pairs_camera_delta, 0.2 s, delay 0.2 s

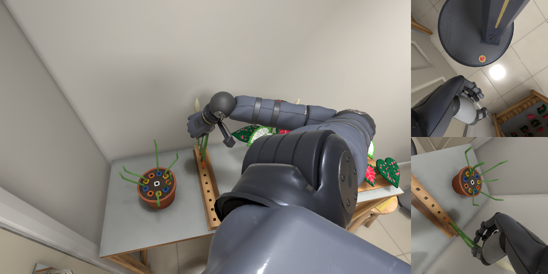R -5 -16 747, 20 11 97, -92 35 16, 0, tips 13 25 124, 21 43 117, 5 35 96, -9 33 67, -20 34 63. L -52 1000 507, 22 97 -7, 9 -9 -99, 21, tips 15 -29 124, 21 -64 125, 4 -65 125, -12 -65 122, -28 -67 109. Base. Head -56 49. Camera 1636, 0 -66 -75

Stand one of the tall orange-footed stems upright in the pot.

R: position x=-12 y=+8 z=-16 rotation rx=+4.8 ry=+0.6 rz=+0.1 thumb thumb_x=+0 thumb_y=+7 thumb_z=-1 index index_x=+0 index_y=-3 index_z=-1 middle middle_x=+0 middle_y=-1 middle_z=+0 ring ring_x=-1 ring_y=+0 ring_z=+0 little little_x=+1 little_y=+0 little_z=+0 | L: position x=+0 y=+0 z=+0 grip=+1 thumb thumb_x=+0 thumb_y=+0 thumb_z=+0 index index_x=+0 index_y=+0 index_z=+0 middle middle_x=+0 middle_y=+0 middle_z=+1 little little_x=+0 little_y=+0 little_z=+0 | base forward=+0 left=+0 turn_left=+0.0
